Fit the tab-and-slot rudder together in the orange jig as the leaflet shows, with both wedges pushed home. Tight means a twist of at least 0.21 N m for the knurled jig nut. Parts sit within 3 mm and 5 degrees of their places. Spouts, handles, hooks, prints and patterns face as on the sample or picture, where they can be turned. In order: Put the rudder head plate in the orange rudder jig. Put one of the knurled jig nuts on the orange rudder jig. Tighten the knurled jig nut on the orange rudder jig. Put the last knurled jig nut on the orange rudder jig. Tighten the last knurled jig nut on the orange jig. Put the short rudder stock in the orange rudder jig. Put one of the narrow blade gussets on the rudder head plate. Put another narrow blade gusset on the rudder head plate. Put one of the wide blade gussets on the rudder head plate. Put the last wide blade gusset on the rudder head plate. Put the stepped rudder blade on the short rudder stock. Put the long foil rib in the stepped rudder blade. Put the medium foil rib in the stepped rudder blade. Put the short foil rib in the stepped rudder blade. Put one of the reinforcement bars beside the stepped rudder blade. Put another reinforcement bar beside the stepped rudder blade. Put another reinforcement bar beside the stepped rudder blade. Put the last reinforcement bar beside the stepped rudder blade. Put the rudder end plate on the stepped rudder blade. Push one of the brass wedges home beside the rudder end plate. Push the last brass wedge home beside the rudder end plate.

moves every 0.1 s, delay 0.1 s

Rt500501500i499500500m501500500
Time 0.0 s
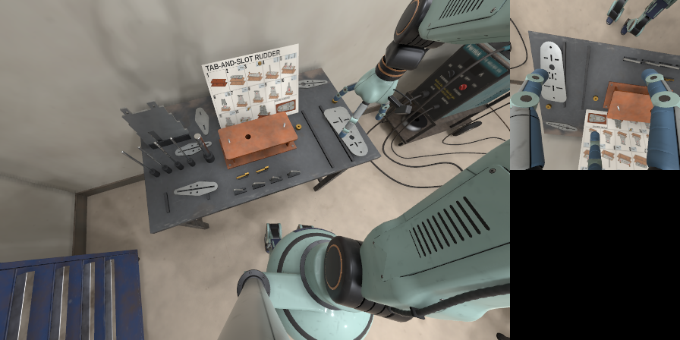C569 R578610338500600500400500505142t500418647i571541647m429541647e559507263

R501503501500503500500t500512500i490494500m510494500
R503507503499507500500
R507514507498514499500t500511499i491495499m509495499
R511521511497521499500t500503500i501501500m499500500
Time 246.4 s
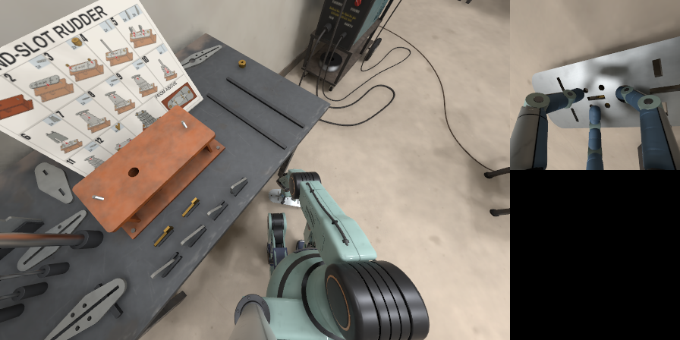C569 R562797315530595487446527579035t500473643i529522649m488507640e547656294

hold
R499496500
hold
hold
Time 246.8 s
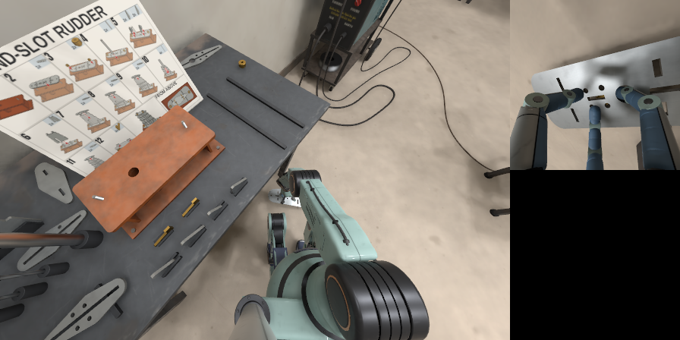C569 R561796316529595488446527580035t500473643i529522649m488507640e547654295

hold
hold
hold
hold
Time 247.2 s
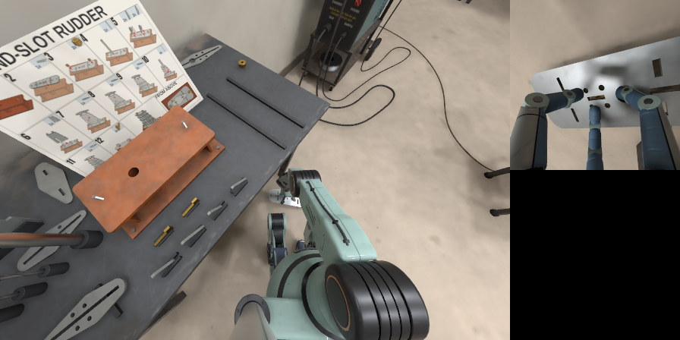C569 R561796315529595488446527579035t500473643i529522649m488507640e547654295

hold
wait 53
R499493502499500499500
R499490503
R500487505499500498500
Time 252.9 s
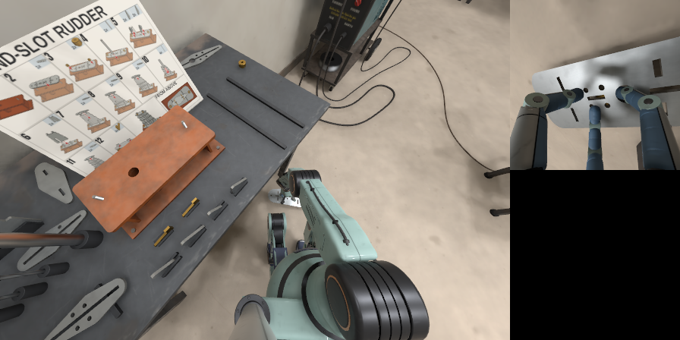C569 R561796315529595487446528579035t500473643i529522649m488507640e547654295

R500485505498500498500
R499482506498500498500
R499481506498500497500
R499480507498500497500
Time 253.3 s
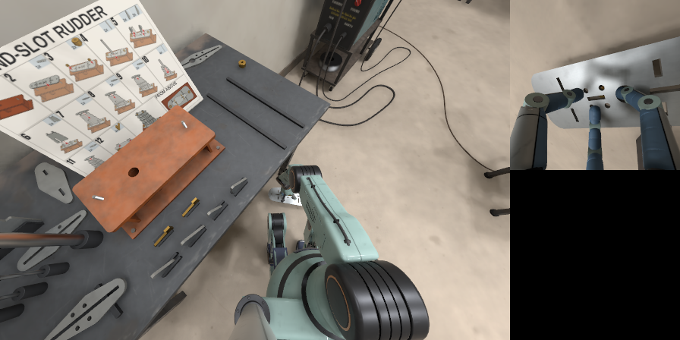C569 R562791317531594485446530579035t500473643i529522649m488507640e547650299

R499480507498500497500i477481485
R499483506498500497500
R499486504498500498500
R499489503
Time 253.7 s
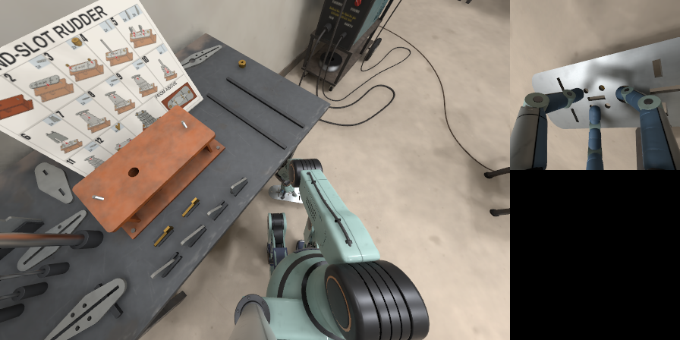C569 R561785320534593483447533578035t500473643i528522649m488507640e545644302

R499491503
R500493502
R500495501499500498500
hold
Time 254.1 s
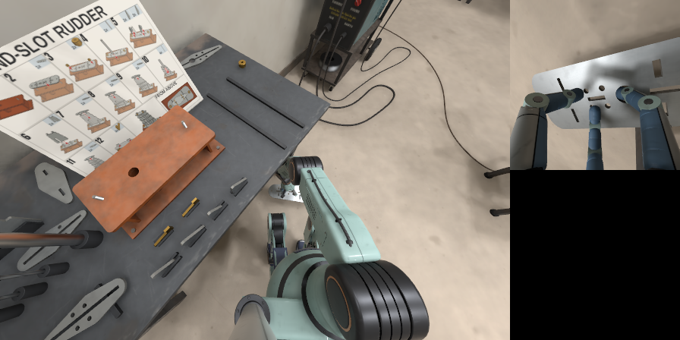C569 R561782321534592482447534578035t500473643i528522649m488507640e545642303

hold
hold
hold
hold
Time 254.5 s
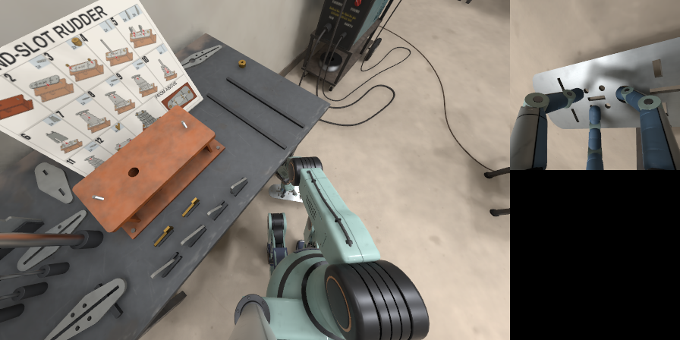C569 R562783321535592482447535577035t500473643i528522649m488507640e545643303

hold
hold
B499499501
B494498506
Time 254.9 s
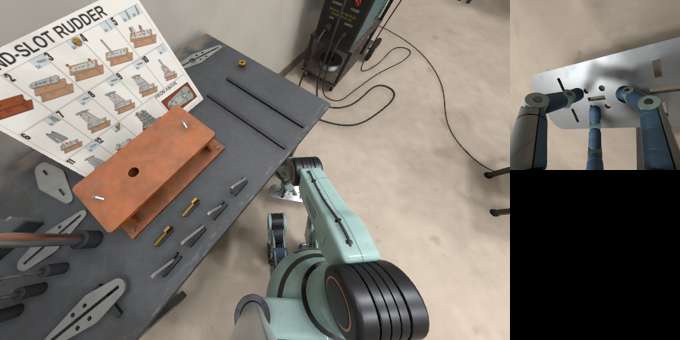C569 R562782321535592482447535577035t500473643i528523649m488507640e545643303

B485495515
R499495500 B474490525
B465486534
B456483542
